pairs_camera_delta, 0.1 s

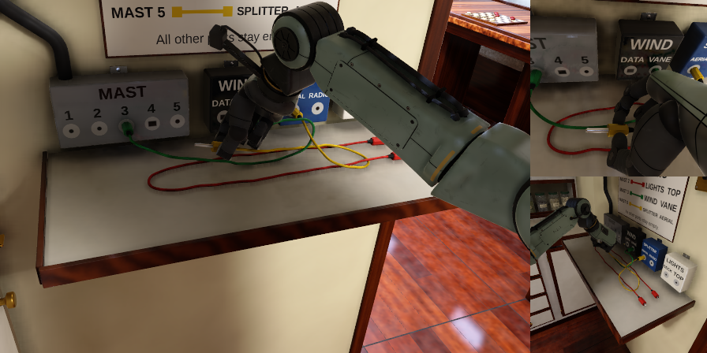R -70 -36 749, -49 81 32, 7 -34 94, 1, tips 20 41 128, 30 68 131, 8 54 76, -14 52 67. Camera 415, 6 -85 -52

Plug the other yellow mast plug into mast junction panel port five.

position x=-11 y=+1 z=-3 rotation rx=-3.4 ry=+6.6 rz=+5.1 grip=-1 thumb thumb_x=+5 thumb_y=+16 thumb_z=-8 index index_x=-3 index_y=-16 index_z=-9 middle middle_x=+0 middle_y=-1 middle_z=+0 ring ring_x=+0 ring_y=+0 ring_z=+0
